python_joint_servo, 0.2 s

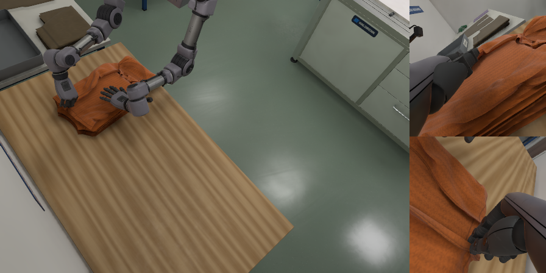R joints 41 -18 49 12 -73 -79, 628 -26 105, 19 -16 -97, 12 98 -14, 0, tips 13 46 125, 21 55 127, 5 50 126, -11 47 122, -28 49 110. L joints 18 5 86 58 -102 -79, 467 144 101, -4 -26 -97, 3 97 -26, 30, tips 56 -104 74, 30 -143 97, 5 -153 102, -20 -145 98, -44 -122 85. Torso joints 559. Base. Camera 1062 896 1362, -50 -24 -84, -63 76 16
right.servo_j([0.724, -0.319, 0.855, 0.206, -1.279, -1.384])
right.gripper.move(0.000)
right.move_thumb(0.013, 0.046, 0.125)
right.move_index(0.021, 0.055, 0.127)
right.move_middle(0.005, 0.050, 0.126)
right.move_ring(-0.011, 0.047, 0.122)
right.move_little(-0.028, 0.049, 0.110)
left.servo_j([0.312, 0.086, 1.503, 1.015, -1.775, -1.379])
left.gripper.move(0.030)
left.move_thumb(0.056, -0.104, 0.074)
left.move_index(0.030, -0.143, 0.097)
left.move_middle(0.005, -0.153, 0.102)
left.move_ring(-0.020, -0.145, 0.098)
left.move_little(-0.044, -0.122, 0.085)
torso.move(0.559)
base.move(0.000, 0.000, 0.000)

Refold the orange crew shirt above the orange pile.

right.servo_j([0.722, -0.319, 0.856, 0.204, -1.273, -1.387])
right.move_thumb(0.019, 0.076, 0.110)
right.move_index(0.019, 0.033, 0.118)
right.move_middle(0.005, 0.041, 0.121)
right.move_ring(-0.010, 0.047, 0.122)
right.move_little(-0.029, 0.048, 0.110)
left.servo_j([0.312, 0.085, 1.504, 1.014, -1.776, -1.379])
left.move_middle(0.005, -0.154, 0.103)
left.move_ring(-0.020, -0.144, 0.097)
